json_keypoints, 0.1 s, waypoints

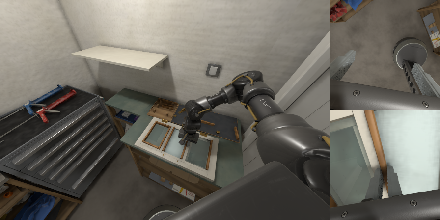R 423 -289 39, 1 1 -100, 71 70 1, 11. L 374 510 357, 0 0 -100, 0 -100 0, 110. Base. Head -21 43. Camera 128 -29 680, 68 -26 -68, -36 -93 0
{"right": {"points": [422.0, -289.2, 159.2, 412.4, -299.4, 39.0, 434.3, -277.8, 39.4]}, "left": {"points": [374.0, 510.2, 477.5, 373.9, 445.0, 357.6, 373.9, 575.0, 357.4]}, "base": [0.0, 0.0, 0.000], "head": [-0.365, 0.750]}

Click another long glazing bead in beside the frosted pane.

{"right": {"points": [422.2, -290.0, 161.1, 408.4, -304.0, 40.9, 438.1, -274.7, 41.3]}, "left": {"points": [373.5, 510.1, 477.4, 373.5, 444.9, 357.5, 373.5, 574.9, 357.3]}, "base": [-0.3, 0.0, -0.001], "head": [-0.349, 0.751]}
